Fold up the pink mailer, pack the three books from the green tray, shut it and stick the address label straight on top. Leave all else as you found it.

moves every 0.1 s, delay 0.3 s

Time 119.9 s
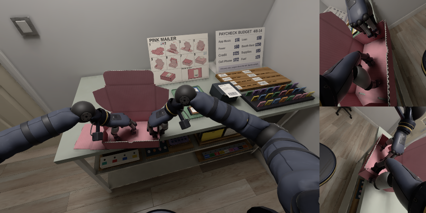C544 R500620331508600501400508495003t515542623i523561625m506561624r490540560l479540555e591592309 L460627335499600501413500451052t515486624i524420625m506419625r490460566l478461559e380573272 E488545

R499522502t502514495m500497499 Lm501499501
R501525501t501514495r499501500l500501499
R502527501498500498500t501514495m500499500 L495522495
R503529501i499499500
R504530501 Li500513499
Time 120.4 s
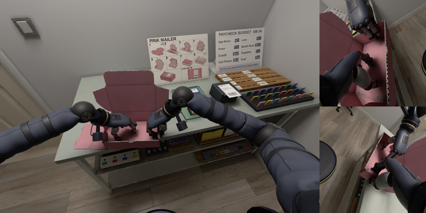C544 R499622331510599502401511495005t515539624i523559624m506559623r490542554l478541552e589592311 L460627335499600501413500451052t515486624i523419625m506418625r490460566l478461559e380574272 E488545

Rt501516495 Lm501501500
R505529500r500501504 Li500514499
Lm501502500
Li501514499
Rt500517494
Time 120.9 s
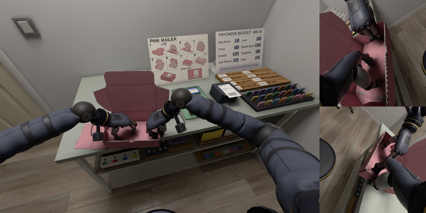C544 R499623332512599506401512494007t516536625i522558624m506558623r489542551l478541551e589593311 L460627335499600502413500451053t515486624i523418625m506418625r490460566l478461559e380574273 E488545

Rt501523491i500497499m500497499r500501506 Li501515499m501502501
R506528500t502531486i499493497m500494497
Rm500494497r500501505
Lm500502501
Li501515499
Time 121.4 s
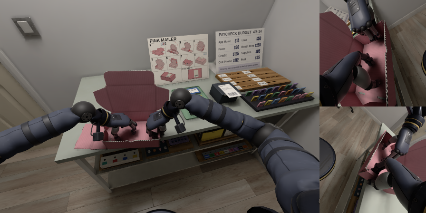C544 R499623332512599506401512494007t516536625i522557624m506557623r490542551l478541551e589593311 L460627335499600501413500451053t515486624i523419625m507419625r490460566l478461559e380574273 E488545

hold
Lm500503500
hold
Lm500503500
Rt501518494i500497499m500498499r500500502
Rt500502500i500499500m500499500r500500501
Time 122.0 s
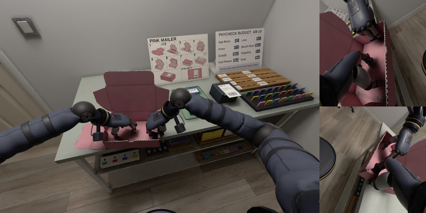C544 R499623332513599506401513494004t516536625i522556623m506555622r490542551l478542551e589592311 L460627335499600502413500451051t515486624i524420625m507419625r490460566l478461559e380574273 E488545

Rt500499500i500501500m500501500l500500501 Lm499502500
Rt500499499i500503500m500503500r500500501l500500501 Li500512499
Rt500502499m500502500r500500502l501500500 Li499511499
Ri500499500m500499500l500500499
Rt500502499m500499501r500500507l501499501 Lt500501501
Rr500500508 Lm500501501
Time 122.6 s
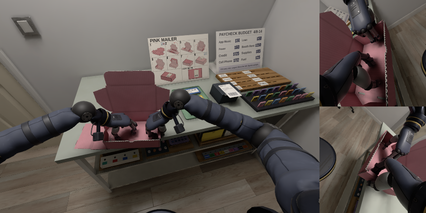C544 R498624332513599505401513494011t516531626i522557623m506557622r490542547l477541552e589593311 L461627335499600501412500452050t515486624i524421625m506420625r490460566l478461559e381574273 E488545

Rr500501509l501500501 Li500511500
Rr500501509 Li500510500m501501501
R509518501495502502500t501501499i500501501m500502500r500501510 Lt501502500
R508510501495502504500
R507503501495502505500t501498499i501505501m500505501r500500513l500500502
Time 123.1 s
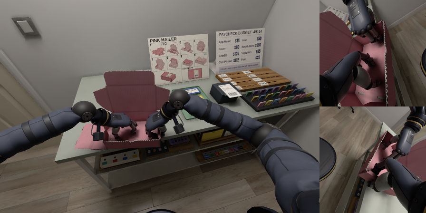C544 R498625332513599505401513494011t515530625i522555623m506556623r490541548l478541552e588593311 L461627335499600501412499452050t515486625i524421625m506420625r490460566l478461559e381574273 E488545

R505500501495502504500t500497499i501507501m500506502r500500516l501499504e510498496 Li499509500
R503498502496502504500t499497500i501507501m500506502r500500513
R501496502497501503500i501505501r499502516l501498503 Li499507500m501499501
R499496502498500502500m500502501r499503514l501499503 Lt500499500i499506500m501498501
Rr499502511 L493522495
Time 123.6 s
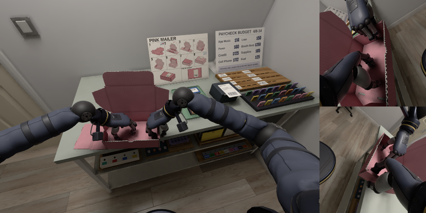C544 R498621331508600502400508495018t516528624i523562624m506562624r490541560l478540555e590592310 L460627335499600501412499452050t515488625i524423625m506422625r490460566l478461559e380573272 E488545

Rm500501500r500501506 Li499505501m501497501
Ri500501500m500501500r501499502l500500501 Li499505501m501497501
Rt500501500r501499498 L494522496i499505501
R499502502t500505500i500496500m500495500r500497492l500500501 Li499505500
R499500502499501501500i500496500m500495500r500497491
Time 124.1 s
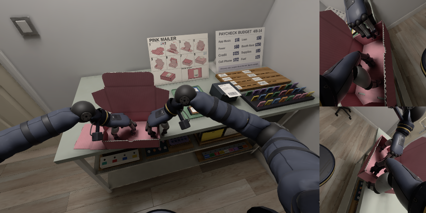C544 R499619331505600501400505495023t515527624i524565625m506565625r489544576l479539559e591591310 L460627334499600501412499452050t516487625i524422625m506421625r490460566l478461559e380573272 E488545

R500499502i500496500m500495500 L495522497i500505500m500498501
Rt500504500i500496500m500495500r500499497 Li500504500e506517500
Ri500496500m500495500 Lt499500500m500497501e508529496
Rt499504500i500496500m500495500r500500499 Le510534494
Rt499504500i500495500m500499500 Li500503501e512533494
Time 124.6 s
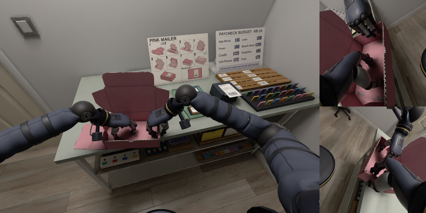C544 R499619330505600500400505496014t516532624i524561625m506560625r490540567l479539560e592591310 L460627334499600500412499452051t515487625i524421625m507420625r490460566l478461559e380573272 E488545

Rt500499500i500495500m500500499 Lm500497501e514534493
R499502502t500505498i499498499m500496498 Li500503501m500497501e516534493
Rt502518493i498493496m499489495r500500497l500500498 Le518534493
Rt503530487i497487494m499485493l501500497 Li500503501e520533493
Rt504534484i497485494m499484492r500500497 Li500503501e522532493
